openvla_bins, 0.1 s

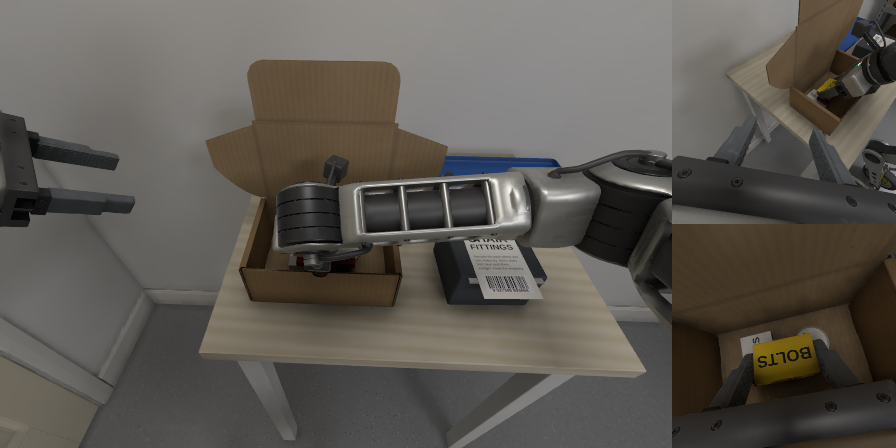R -19 33 508, 3 18 98, 100 4 -4, 69. L -261 -50 370, 58 4 81, 53 73 -42, 64. Base. Head 2 46. Camera 435, 0 -69 -72

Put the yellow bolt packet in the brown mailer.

128 128 128 127 128 128 185 128 128 128 128 128 128 149 128 128 128 128 128
